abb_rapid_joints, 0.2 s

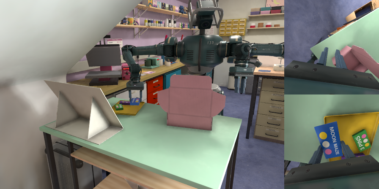R joints 86 81 -104 116 -100 73 -158, 361 -379 78, 1 0 -100, 25 -97 0, 57. L joints 92 58 -87 119 82 -88 98, 434 229 203, 20 1 -98, 58 -81 11, 24. Torso joints 409. Base. Camera 1531 104 484, -90 -34 -28, -34 94 -2
T_ROB_R: MoveAbsJ [85.6,81.2,-104.5,116.2,-99.7,73.1,-157.8], vmax, fine, tool0;
T_ROB_R: g_MoveTo 57.0;
T_ROB_L: MoveAbsJ [91.5,57.8,-87.3,119.2,82.2,-88.1,97.7], vmax, fine, tool0;
T_ROB_L: g_MoveTo 24.4;
Set_torso [409.0];
Set_base [0.0,0.0,0.0];

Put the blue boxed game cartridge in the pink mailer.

T_ROB_R: MoveAbsJ [91.2,73.9,-107.6,117.6,-97.7,74.9,-147.9], vmax, fine, tool0;
T_ROB_R: g_MoveTo 53.6;
T_ROB_L: MoveAbsJ [91.8,57.8,-87.1,119.2,82.6,-88.4,97.6], vmax, fine, tool0;
Set_torso [405.4];
Set_base [0.0,-0.1,0.0];
